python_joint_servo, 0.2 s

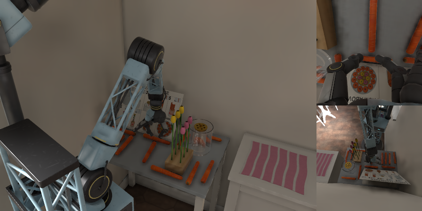R joints -1 36 24 108 -23 40 -73, 654 210 825, 0 -1 -100, -36 93 -1, 33, tips 0 -29 176, 30 125 157, 0 27 178, -30 124 158. Torso joints 414. Base. Camera -316 -678 1806, 64 57 -51, 68 -74 2
arm.servo_j([-0.020, 0.637, 0.415, 1.893, -0.394, 0.693, -1.267])
arm.gripper.move(0.033)
arm.move_thumb(0.000, -0.029, 0.176)
arm.move_index(0.030, 0.125, 0.157)
arm.move_middle(0.000, 0.027, 0.178)
arm.move_ring(-0.030, 0.124, 0.158)
torso.move(0.414)
base.move(0.000, 0.000, 0.000)

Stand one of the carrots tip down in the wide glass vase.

arm.servo_j([-0.034, 0.654, 0.412, 1.908, -0.410, 0.657, -1.263])
arm.move_ring(-0.030, 0.125, 0.157)
